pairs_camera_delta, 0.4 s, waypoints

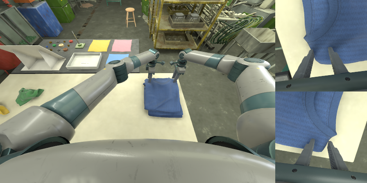R 345 -116 869, 0 59 81, 0 -81 59, 40. L 112 -117 871, 0 59 81, 0 81 -59, 44. Base. Head 0 58. Camera 1557, 0 -53 -85

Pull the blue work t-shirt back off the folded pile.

R: position x=+0 y=+9 z=-4 rotation rx=-0.9 ry=-0.1 rz=+0.0 grip=-12 | L: position x=+0 y=+9 z=-3 rotation rx=-0.9 ry=-0.1 rz=+0.1 grip=-17 | base forward=+0 left=+0 turn_left=+0.0
